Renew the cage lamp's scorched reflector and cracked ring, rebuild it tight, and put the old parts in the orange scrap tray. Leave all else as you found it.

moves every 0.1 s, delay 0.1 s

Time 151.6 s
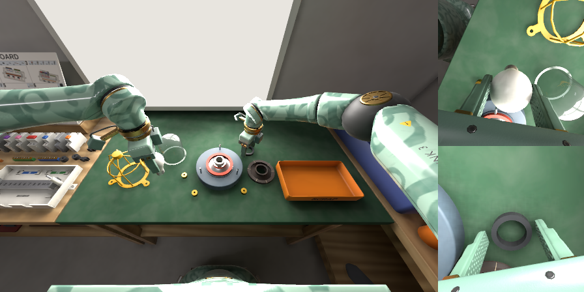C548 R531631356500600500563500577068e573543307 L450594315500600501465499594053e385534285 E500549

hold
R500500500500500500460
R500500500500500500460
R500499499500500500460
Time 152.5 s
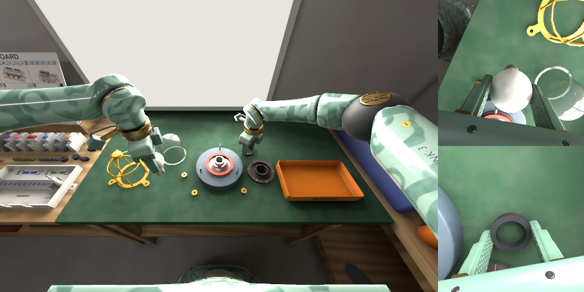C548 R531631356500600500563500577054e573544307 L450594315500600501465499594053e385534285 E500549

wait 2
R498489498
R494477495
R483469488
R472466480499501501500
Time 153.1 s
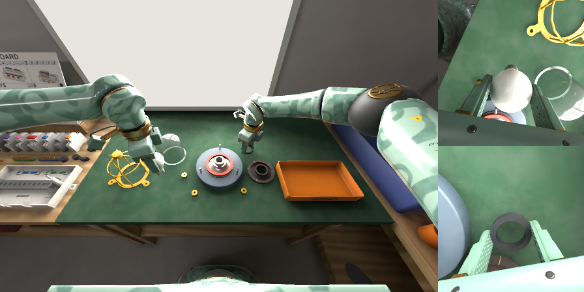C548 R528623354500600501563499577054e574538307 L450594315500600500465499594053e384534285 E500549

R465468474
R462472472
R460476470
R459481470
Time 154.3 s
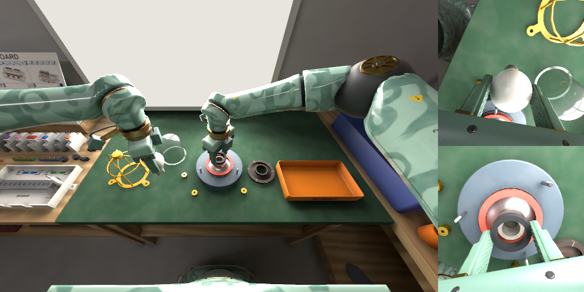C548 R499613332500600500564500577054e561530307 L450594315500600501465499594053e385534285 E500549

R501502500
R501504500501500500500
R501504500
R501503499
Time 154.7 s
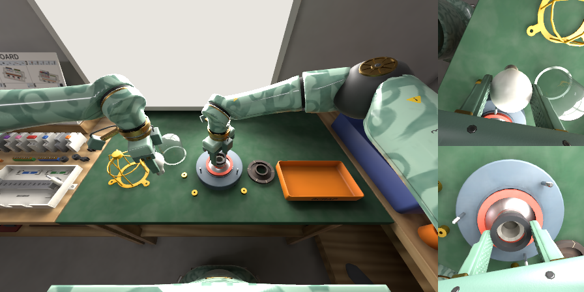C548 R499614332500600500564500577054e561531307 L450594315500600501465499594053e385534285 E500549

R500504499
R500504500
R500502500
hold
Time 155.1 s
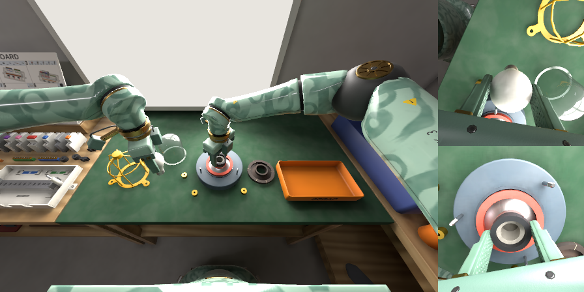C548 R499616332500600500564500577054e561532308 L450594315500600501465499594053e385534285 E500549

hold
R500504499
R500508499
R500508500
R500506500
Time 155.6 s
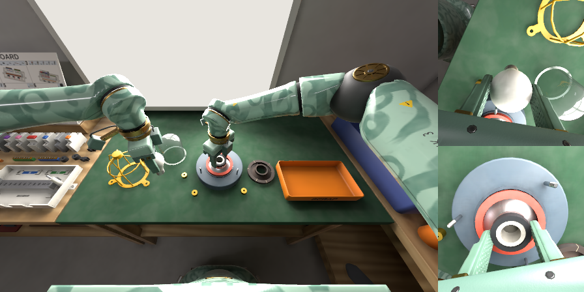C548 R499618332500600500564500577054e560533308 L450594315500600501465499594053e385534285 E500549

R501508500
R501510500
R501512500
R501514500
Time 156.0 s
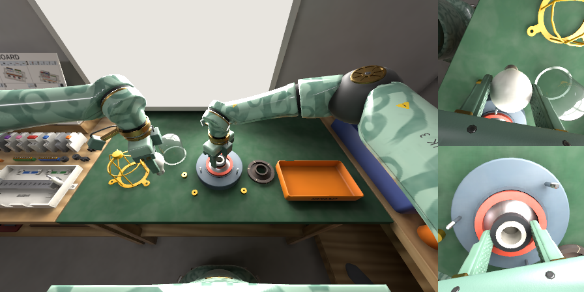C548 R499618333500600500564500577054e560534308 L450594316500600501465499594053e385535286 E500549

hold
R501512499
hold
hold
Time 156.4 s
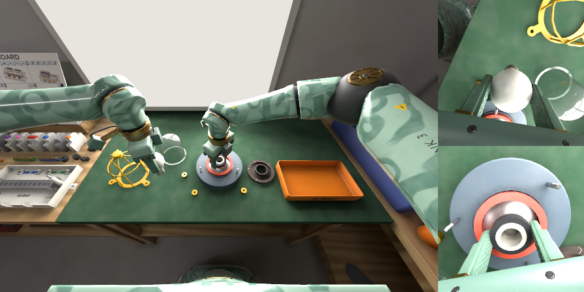C548 R499619333500600501564500577054e560534308 L450594316500600501465499594053e385535286 E500549

R501506499
R501503499
R501500499
R501498499
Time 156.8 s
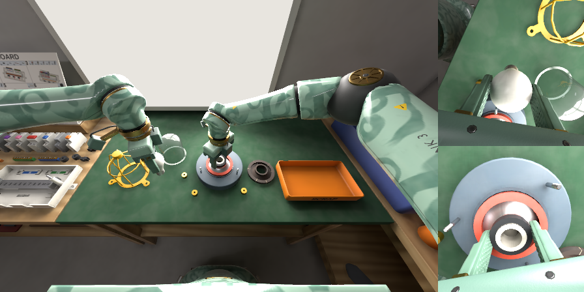C548 R499619332500600501564500577053e560534308 L450594315500600501465499594053e385534285 E500549

R501497499
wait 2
R501498499
R501499499500499500515
hold
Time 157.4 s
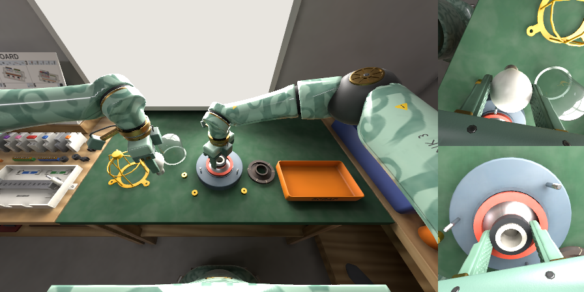C548 R499619332500600501564500577053e560534308 L450594315500600501465499594053e385534285 E500549

hold
hold
hold
hold
R500489499
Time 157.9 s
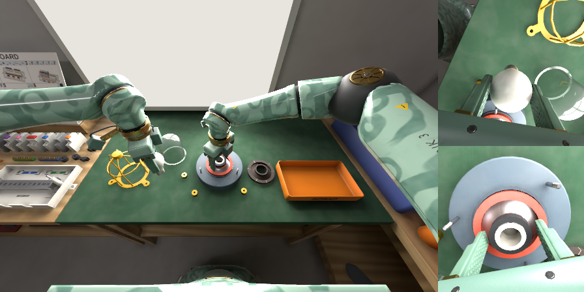C548 R499619332500600500563500577068e560534308 L450594315500600501465499594053e385534285 E500549

R503479499500501500500 L502499500
R516475495 L512497504
R531477491500502500467e530477495 L525495509
R544481487499504500500 L540494514
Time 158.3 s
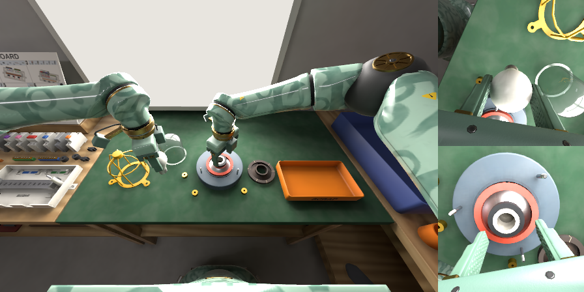C548 R504611331500600501564499577068e565529307 L454593317500600500465500594053e387534287 E500549

R551486485499505500500 L549493517
R554489484500505500500 L553493518
R555493483499505500500 L553494519
R555496483499505500500 L553496519
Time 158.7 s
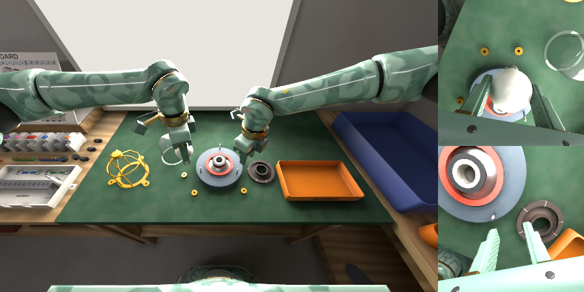C548 R526605324500600501569500572035e585520301 L475591324499600500465500594053e404533299 E500549

R555499483499506499500 L553500519
R554502484499505499500 L546506516
R551506484499504499500 L537512513
R538512488e531514476 L521516508
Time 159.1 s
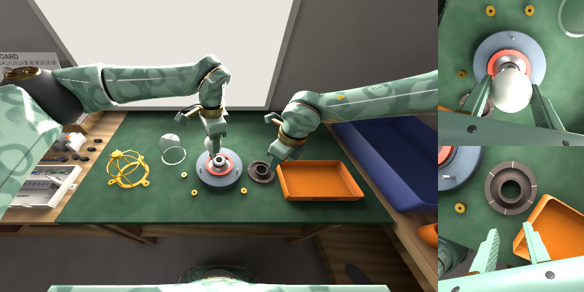C548 R552605317500600500575500566035e610520287 L498593332499600500465500594053e431535307 E500549

R523514493500501499500 L506517503e507508501
R510509497 L499511501
hold
hold
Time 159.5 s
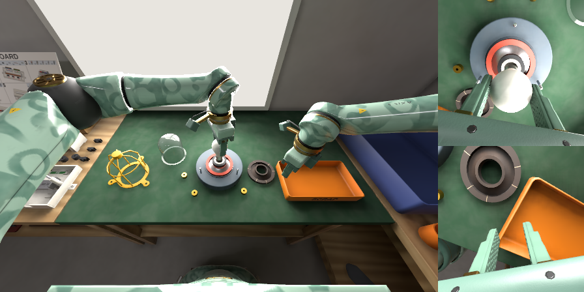C548 R558609315500600500576500565035e615523283 L500598333500600500465500594053e433537307 E500549

hold
L500503500
L499506500
L499508500
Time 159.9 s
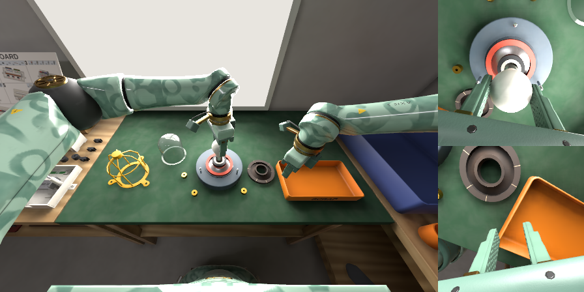C548 R558609315500600500576500565035e615523283 L500599333500600500465500594053e433537307 E500549

L500508500
L500507499
L500507499
L500507500
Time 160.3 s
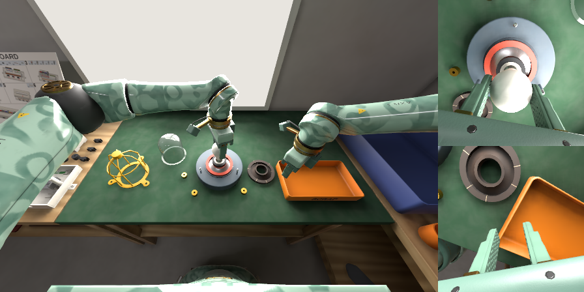C548 R558609315500600500576500565035e615523283 L500602333500600500465500594053e433540307 E500549

L500506500
hold
L500502500
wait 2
L500502500500522500500
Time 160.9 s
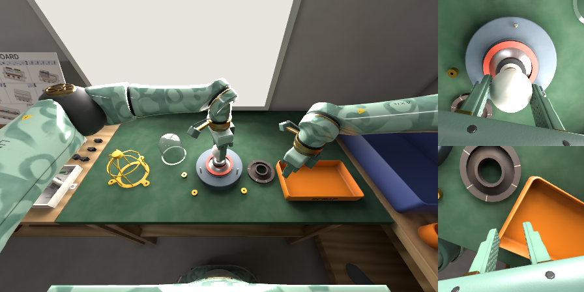C548 R558609315500600500576500565035e615523283 L500604334500600500465500594053e433541307 E500549

L500502500500546500500
L500502500500555500500
L500502500500555500500
L500502500500554500500
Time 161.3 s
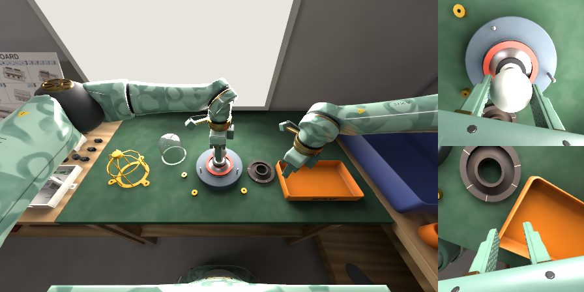C548 R558609315500600500576500565035e615523283 L500604334500600500528500596053e433537307 E500549

L500502500500555500500
L500502500500555500500
L500502500500556500500
L500502500500555500500
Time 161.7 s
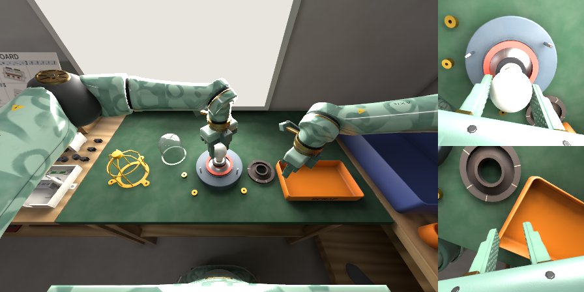C548 R558609315500600500576500565035e615523283 L500604334500600500590500544053e434534307 E500549

L500502500500555500500
L500502500500556500500
L500502500500555500500
L500502499500555500500
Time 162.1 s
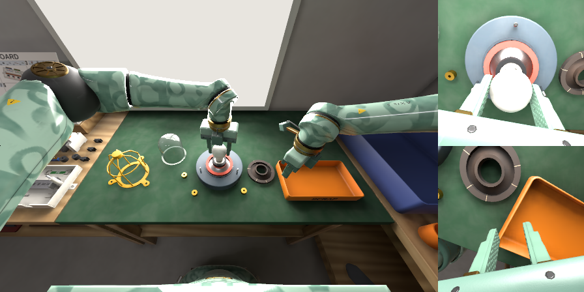C548 R558609315500600500576500565035e615523283 L500604334500600500596500473053e435532307 E500549

L500502499500556500500
L500502499500556500500
L500502500500555500500
L500502500500555500500
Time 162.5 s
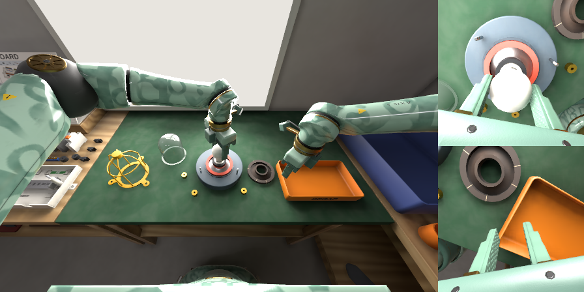C548 R558609315500600500576500565035e615523283 L500604334500600500536500407053e436529307 E500549

L500502500500554500500
L499501500500555500500
L499501500500556500500
L499501500500554500500
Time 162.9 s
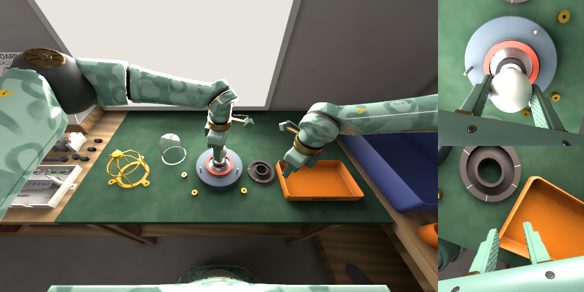C548 R558609315500600500576500565035e615523283 L500605333500600500465500406053e436527307 E500549

L499501500500554500500
L499501500500555501500
L499501500500551501500
L499501500500531500500
